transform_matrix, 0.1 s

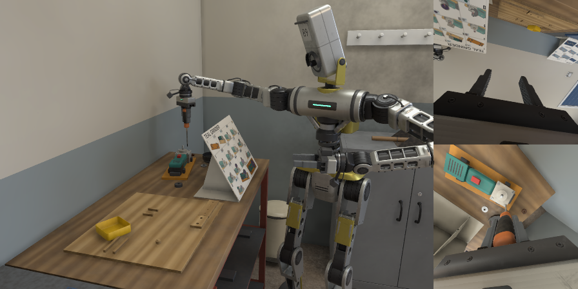R 181 -691 228, 1 1 -100, -23 -97 -1, 29. L 409 47 216, 50 -87 0, 87 50 0, 60. Base. Camera 1433 539 584, -74 -61 -27, -63 77 -1
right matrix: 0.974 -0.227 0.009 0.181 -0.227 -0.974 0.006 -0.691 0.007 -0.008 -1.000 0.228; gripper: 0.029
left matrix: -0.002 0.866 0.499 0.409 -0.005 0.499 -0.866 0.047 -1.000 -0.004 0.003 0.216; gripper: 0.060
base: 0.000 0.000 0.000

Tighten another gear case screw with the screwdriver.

right matrix: 0.966 0.257 0.013 0.187 0.257 -0.966 0.009 -0.698 0.015 -0.005 -1.000 0.228; gripper: 0.019
left matrix: -0.002 0.867 0.497 0.409 -0.006 0.497 -0.867 0.046 -1.000 -0.005 0.004 0.215
